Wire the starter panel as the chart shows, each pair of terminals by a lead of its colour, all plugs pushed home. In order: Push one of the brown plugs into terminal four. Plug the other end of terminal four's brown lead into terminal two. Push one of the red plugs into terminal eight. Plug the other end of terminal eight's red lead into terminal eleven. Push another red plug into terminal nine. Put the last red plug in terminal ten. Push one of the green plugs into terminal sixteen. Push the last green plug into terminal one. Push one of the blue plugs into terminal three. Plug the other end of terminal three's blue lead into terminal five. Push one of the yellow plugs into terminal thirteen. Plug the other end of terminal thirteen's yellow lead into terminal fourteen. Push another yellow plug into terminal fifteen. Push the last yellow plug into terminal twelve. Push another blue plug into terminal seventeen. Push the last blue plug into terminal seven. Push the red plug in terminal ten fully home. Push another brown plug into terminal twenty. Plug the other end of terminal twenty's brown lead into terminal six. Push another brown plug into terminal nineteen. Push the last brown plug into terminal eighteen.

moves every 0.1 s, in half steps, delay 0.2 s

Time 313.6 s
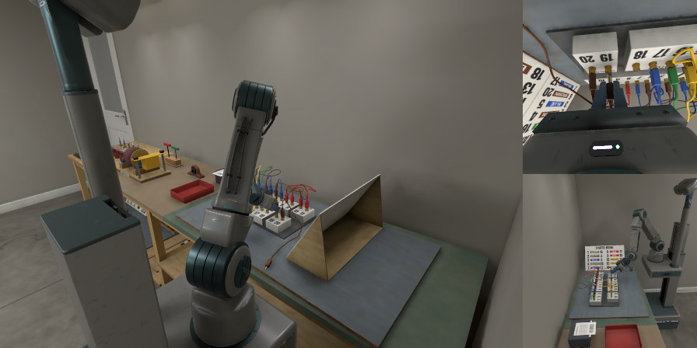C521 R513637495554566553430500572012e499523420

R500512500
R498508500500498500500
R498504501
hold
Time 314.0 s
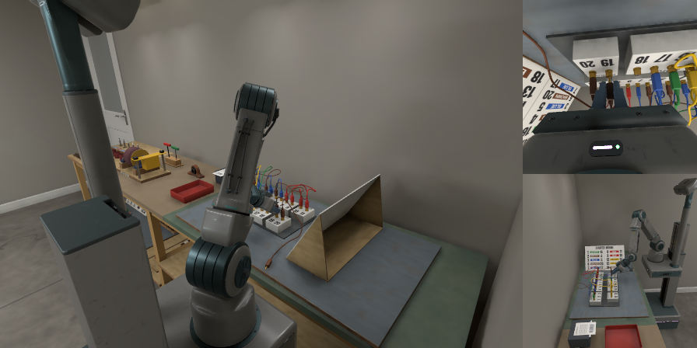C521 R514639495554565553430500572012e500525422

hold
R500512500
R500522500
R500528500
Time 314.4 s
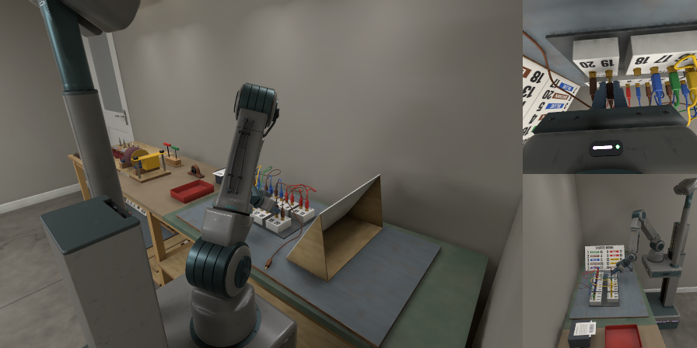C521 R514639495555565553430500572012e500525422

R500526500
R500528500
R500526500
hold
